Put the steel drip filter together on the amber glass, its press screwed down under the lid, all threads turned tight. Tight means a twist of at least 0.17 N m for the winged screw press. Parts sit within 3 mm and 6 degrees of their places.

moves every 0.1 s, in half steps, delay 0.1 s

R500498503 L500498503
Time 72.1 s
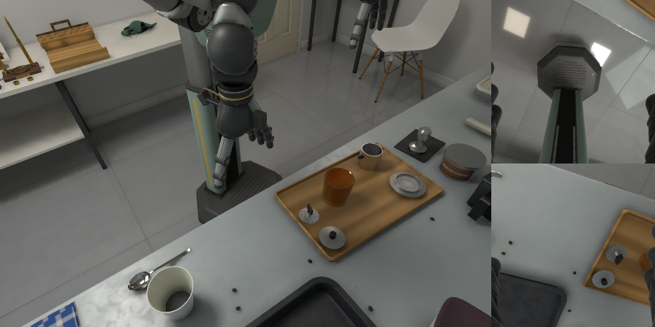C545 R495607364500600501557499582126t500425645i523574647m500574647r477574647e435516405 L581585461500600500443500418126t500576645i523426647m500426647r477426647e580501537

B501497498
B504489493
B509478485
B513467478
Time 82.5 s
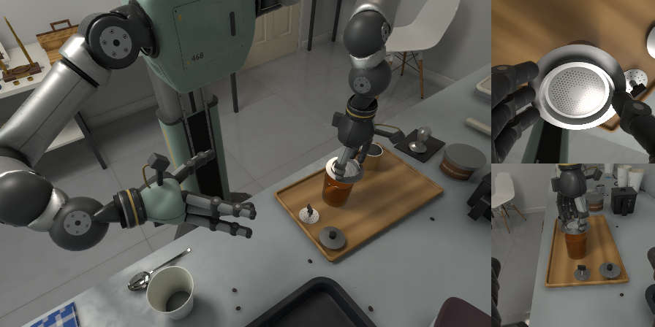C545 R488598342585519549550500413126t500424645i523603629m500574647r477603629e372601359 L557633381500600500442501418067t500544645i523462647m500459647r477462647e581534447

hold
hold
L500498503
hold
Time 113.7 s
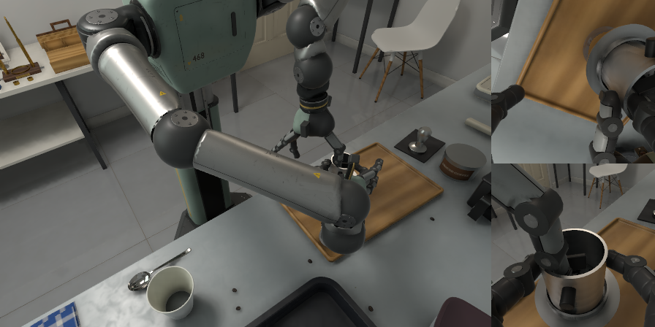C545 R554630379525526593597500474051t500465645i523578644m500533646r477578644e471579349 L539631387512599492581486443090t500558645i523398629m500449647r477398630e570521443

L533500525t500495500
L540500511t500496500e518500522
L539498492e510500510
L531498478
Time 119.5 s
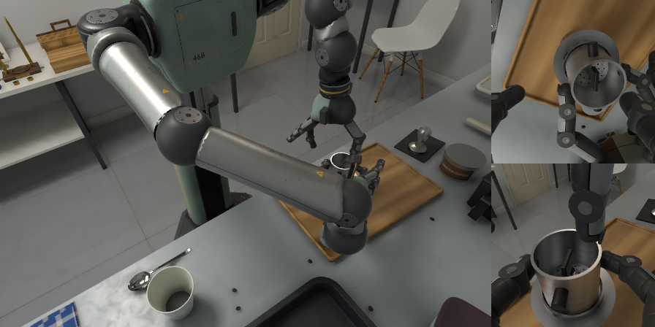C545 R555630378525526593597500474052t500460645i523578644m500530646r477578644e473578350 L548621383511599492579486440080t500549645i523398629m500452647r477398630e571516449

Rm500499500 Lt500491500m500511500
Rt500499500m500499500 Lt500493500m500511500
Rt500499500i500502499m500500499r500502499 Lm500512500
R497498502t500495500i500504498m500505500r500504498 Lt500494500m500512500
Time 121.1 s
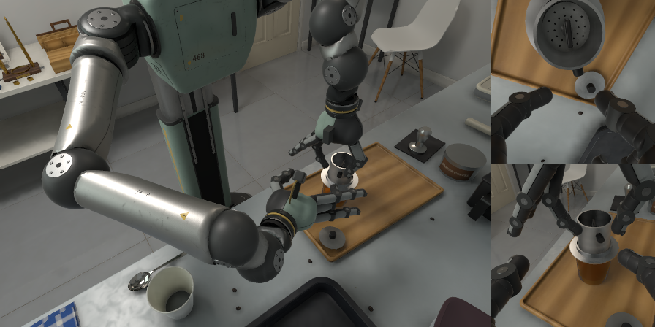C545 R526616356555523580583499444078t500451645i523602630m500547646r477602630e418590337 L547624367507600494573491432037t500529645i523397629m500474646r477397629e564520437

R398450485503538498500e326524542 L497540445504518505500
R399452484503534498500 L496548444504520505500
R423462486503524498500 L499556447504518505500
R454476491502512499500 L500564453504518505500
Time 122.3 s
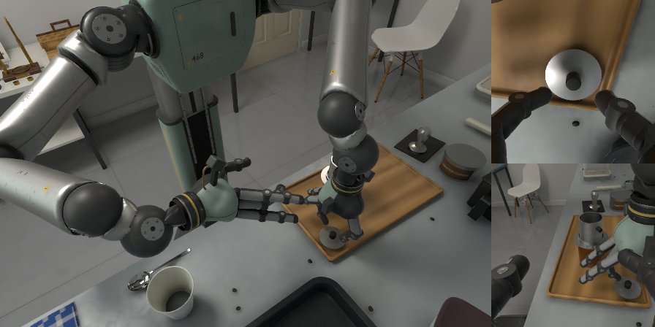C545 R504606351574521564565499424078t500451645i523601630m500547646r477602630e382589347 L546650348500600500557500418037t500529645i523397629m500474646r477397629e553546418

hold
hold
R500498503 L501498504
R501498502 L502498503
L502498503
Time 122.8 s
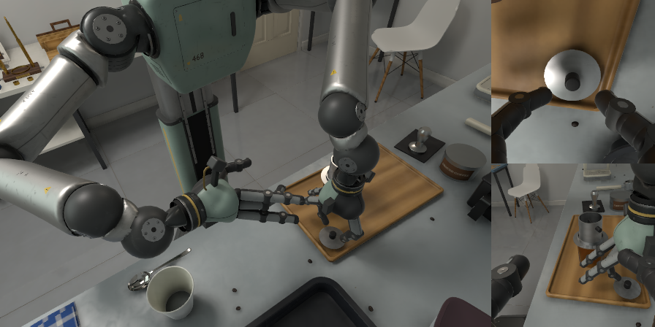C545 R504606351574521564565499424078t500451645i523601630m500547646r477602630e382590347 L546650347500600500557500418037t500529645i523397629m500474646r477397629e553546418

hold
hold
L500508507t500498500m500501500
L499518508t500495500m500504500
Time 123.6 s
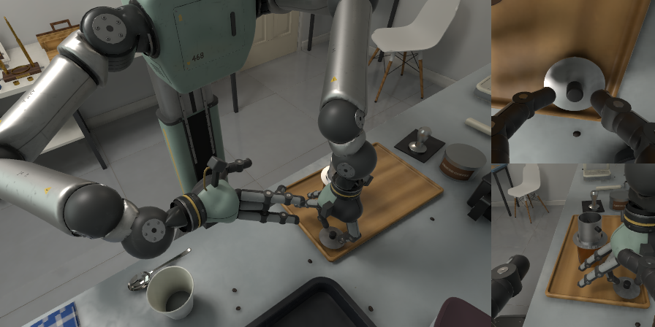C545 R504606350574521564565499424078t500451645i523601630m500547646r477602630e383590347 L547655348500600500557500418028t500524645i523397629m500478646r477397629e554551418

Lt500495500m500504500e498512497
Lt500495500m500504500
Lt500495500m500504500
Lt500495500m500504500
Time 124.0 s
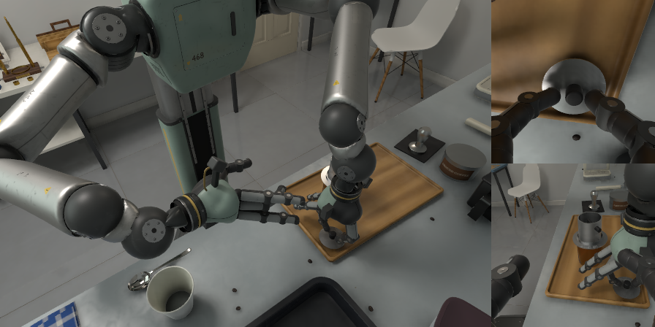C545 R504606350574521564565499424078t500451645i523601630m500547646r477602630e383590347 L546656348500600500557500418019t500519645i523397629m500482646r477397629e554552418

Lt500495500m500504500
Lt500495500m500504500
Lt500498499m500503499
Lt500494497i500504503m500509496r500504503
Lt500491495i500506505m500515493r500506505
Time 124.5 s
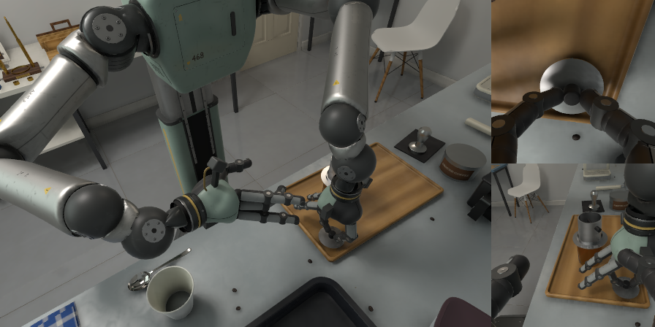C545 R504606350574521564565499424078t500451645i523601630m500547646r477602630e383590347 L546656348500600500557500418012t500515645i523397629m500485647r477397629e554552418

Lt500490495i500506505m500516493r500506505
L501494504t500490496i500506505r500506505
L501470504i500506505r500506505
L501442509i500507505r500507505
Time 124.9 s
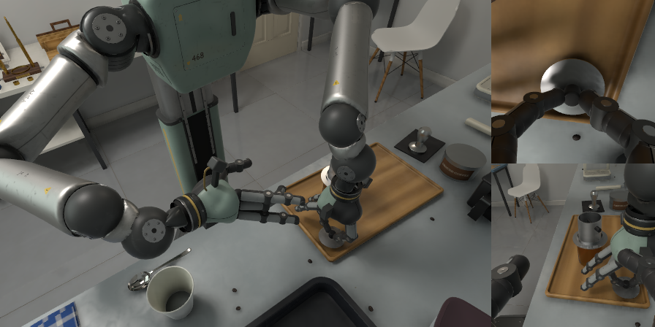C545 R505606350574521564565499424078t500451645i523601630m500547646r477602630e383590347 L546655348500600500557500418010t500514644i523404634m500486646r477404634e554552418

L503408518i500507504r500507504
L507384530i500507504r500507504
L510374542i500507504r500507504
L515382555i500507504r500507504
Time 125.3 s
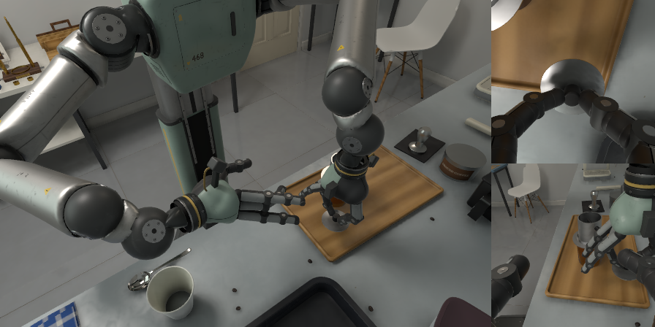C545 R504606350574521564565499424078t500451645i523601630m500547646r477602630e383590347 L547637351500600499557499418010t500514644i523412640m500486646r477412640e558540423

L520392572i500507504r500507504
L524408584503500500500i500506503r500506503e537434572
L527446599e548454576
L528484603e558480577
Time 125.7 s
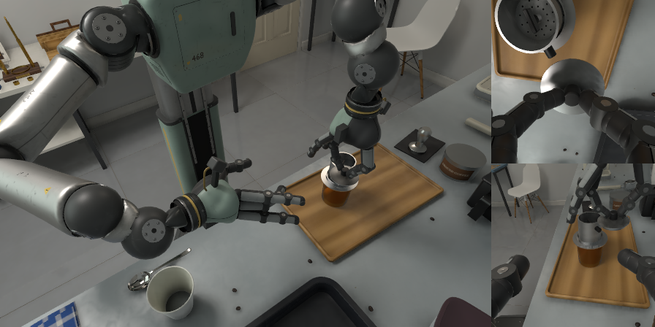C545 R505606350574521564565499424078t500451645i523601630m500547646r477602630e383590347 L552613367501600499557499418010t500514644i523420644m500486646r477420644e569521442

R501498504 L521520574e544506547
L510538535
L500530510
hold
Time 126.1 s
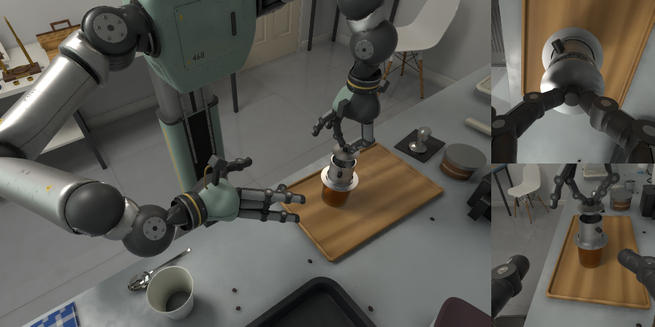C545 R505605351574521564565499424078t500451645i523601630m500547646r477602630e383590347 L555616380500600500557500418010t500514644i523421645m500486646r477421645e576523448

hold
hold
L502498506
hold
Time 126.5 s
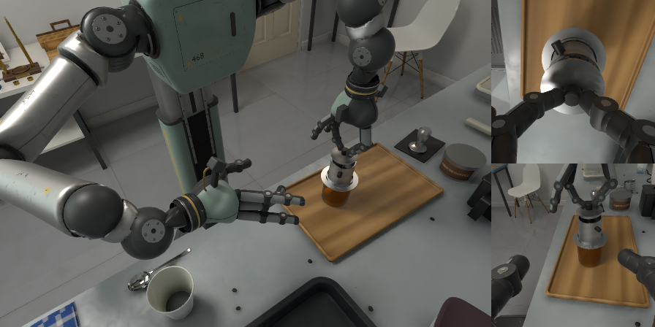C545 R504606350574521564565499424078t500451645i523601630m500547646r477602630e383590347 L555618380500600500557500418010t500514644i523421645m500486646r477421645e576523448

L502500503
hold
hold
L501498504
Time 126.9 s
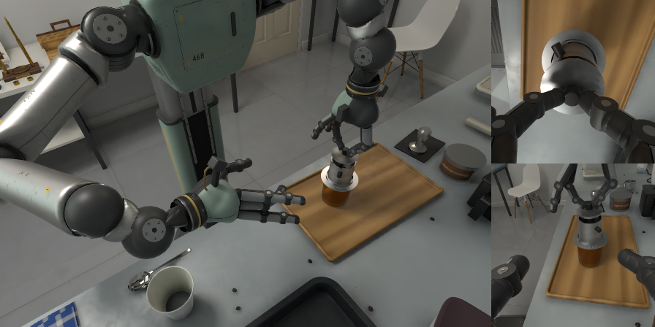C545 R505606350574521564565499424078t500451645i523601630m500547646r477602630e383590347 L555618380500600500557500418010t500514644i523421645m500486646r477421645e576523448

hold
hold
L501500502501500502500
L502506499502500503500
L500508500502500503500
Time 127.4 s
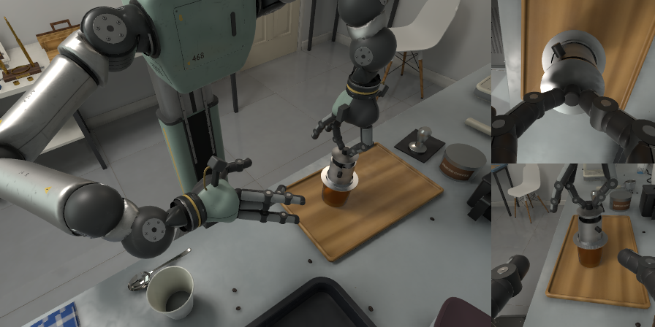C545 R505606351574521564565499424078t500451645i523601630m500547646r477602630e383590347 L555618380500600501557501418010t500514644i523421645m500486646r477421645e576523448

L500508503
L500508503
L500508503
L501506502
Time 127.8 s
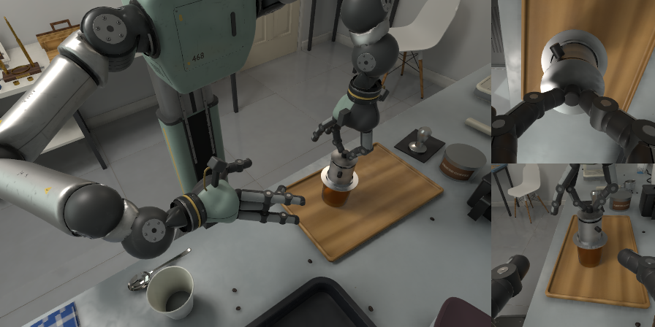C545 R505606351574521564565499424078t500451645i523601630m500547646r477602630e383590347 L555620379498600502557503418010t500514644i523421645m500486646r477421645e576525447

L502506503
L501506504
hold
L500502503
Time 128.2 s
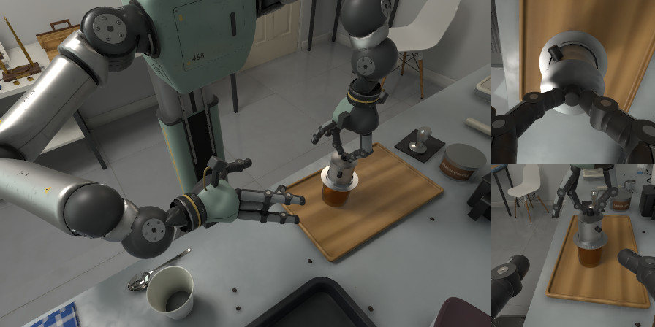C545 R505606350574521564565499424078t500451645i523601630m500547646r477602630e383590347 L555622379498600502557502418010t500514644i523421645m500486646r477421645e577526447

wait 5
L498498504
hold
hold
Lt500491497i500501500m500514494r500501500
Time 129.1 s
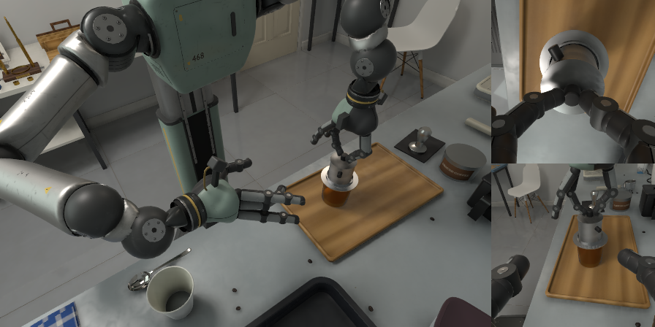C545 R505606351574521564565499424078t500451645i523601630m500547646r477602630e383590347 L555622379498600502557502418011t500514645i523422645m500486646r477422645e577526447

Lt500496499m500507498
Lt500501500i500499500m500500501r500499500
L500500503i500499500m500499500r500499500
hold
Lt500501499m500499499
L501498504t500502500m500498500
L501492504t500507500i500496498m500494500r500496498
L499474508t500511500i500486492m500491500r500486492
L495456516i500485491m500493500
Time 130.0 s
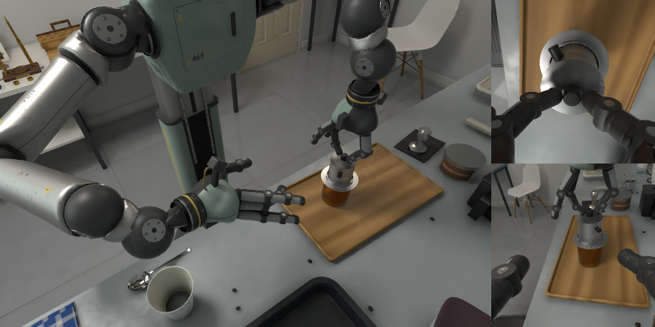C545 R505606350574521564565499424078t500451645i523601630m500547646r477602630e383590347 L555622379498600502557503418017t500517645i523421645m500482646r477421645e577526447

L488442538t500506500i500485491r500487491e499464533
L481434563i500488491r500488491e496444552
L476438579i500491493r500490492e500446562
L473448586e508464563
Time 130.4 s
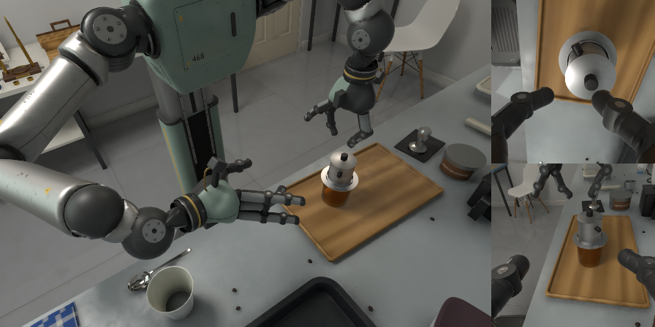C545 R505606350574521564565499424078t500451645i523601630m500547646r477602630e383590347 L553610386499600501557502418033t500526645i523403634m500475646r477405635e576518455

L472456587e510472565
L473460586i500499499r500498499e499464567
L479468570e493468555
L484476546
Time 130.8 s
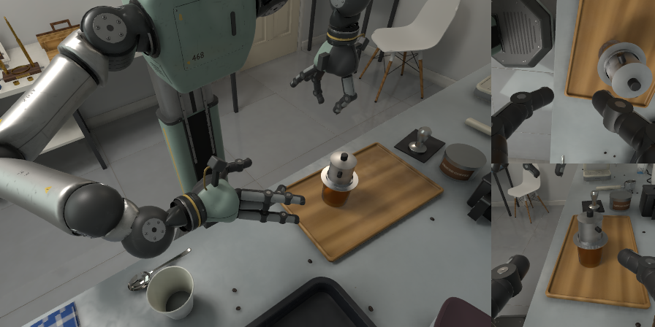C545 R505606351574521564565499424078t500451645i523601630m500547646r477602630e383590347 L547600404499600501557502418033t500526645i523398630m500475646r477398629e578509470

L492488523
hold
hold
hold
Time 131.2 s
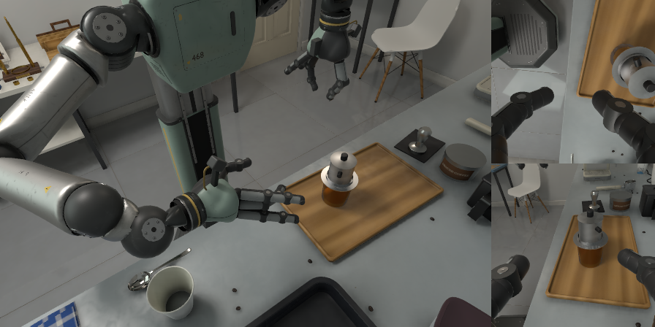C545 R504606351574521564565499424078t500451645i523601630m500547646r477602630e383590347 L544597410498600501557502418033t500526645i523398629m500475646r477397629e578507476

hold
hold
hold
hold
